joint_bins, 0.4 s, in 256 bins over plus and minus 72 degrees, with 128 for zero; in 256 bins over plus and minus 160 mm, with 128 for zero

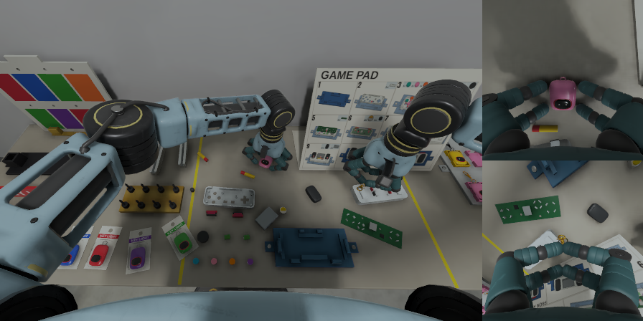R joints 109 81 -113 130 89 -85 -9, 362 -297 881, 0 0 -100, 54 84 0, 0, tips 18 -6 109, 19 7 109, -19 6 109, -19 -6 109. L joints 80 -5 -100 61 85 -77 131, 478 -78 775, 0 1 -100, -45 -90 -1, 38, tips 19 27 111, 19 -27 111, -19 -27 111, -19 27 111. Torso joints 631. Base. Head 0 56. Camera 124 -2 1319, 56 0 -83, 0 -100 0

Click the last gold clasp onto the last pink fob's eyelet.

128 128 128 128 128 128 128 0 128 128 128 128 128 128 128 128 128 128 128 128 127 128 128 127 128 129 127 73 128 125 126 128 131 126 128 131 126 128 125 126 128 128 128 128 128 128
